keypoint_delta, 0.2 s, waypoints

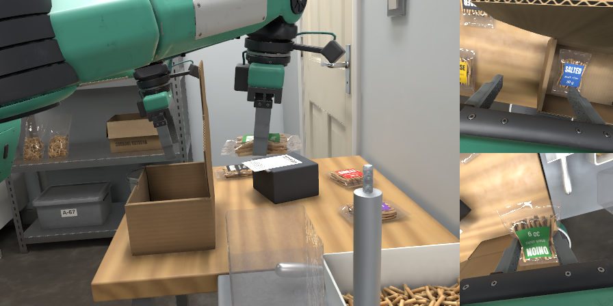R 36 165 661, -13 99 9, -10 7 -99, 50. L -143 232 942, 16 99 5, 4 5 -100, 104. Base. Camera 1146, -2 26 96, 100 7 0

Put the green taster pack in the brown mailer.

R474458485503501494504500503 L489508554502498495502503496 B500500500
